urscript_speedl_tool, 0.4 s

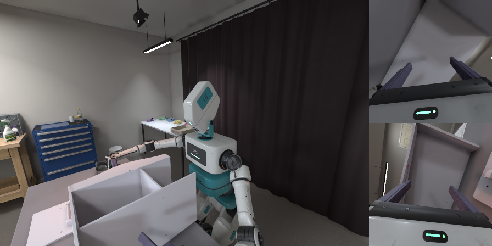R -423 510 807, 50 11 -86, -17 99 3, 128. L -120 539 449, -68 20 70, -58 -73 -35, 128. Base. Camera 703, -1 22 98, 100 3 0

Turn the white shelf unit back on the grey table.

speedl(in_tool([-0.058, 0.059, 0.169, 0.29, -0.34, 0.26]), a=5) # right
rq_move(0) # right
speedl(in_tool([-0.006, -0.010, 0.080, -0.19, -0.42, -0.13]), a=5) # left
rq_move(0) # left
set_base([0.000, 0.000, 0.000])
